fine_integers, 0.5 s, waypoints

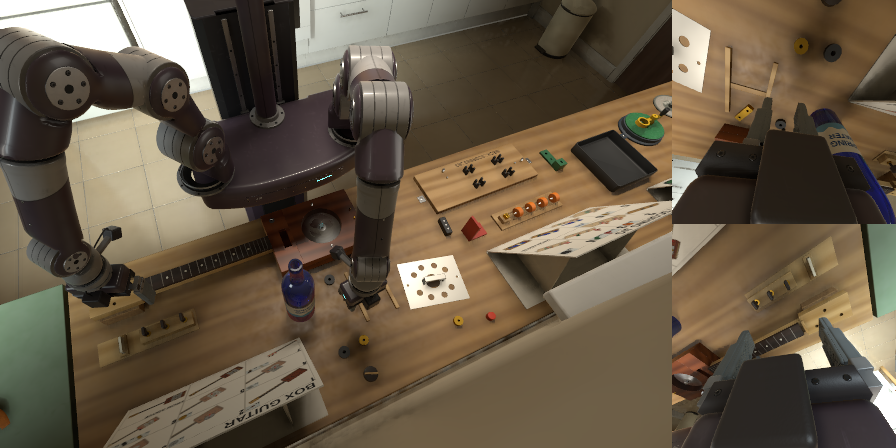R 247 -434 196, 0 -1 -100, -34 -94 0, 94. L 431 41 119, 0 1 -100, 10 -99 -1, 34. Base. Camera 638 -155 948, -44 24 -86, 41 91 5
24712,-43373,19636,30887,-5445,79,9400,43127,4131,11950,-31281,-1615,69,3363,0,0,0

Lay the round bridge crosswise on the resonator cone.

24750,-43382,19617,30891,-5447,56,9400,54908,1799,10563,-27118,-13869,-1647,3363,12,-2,1
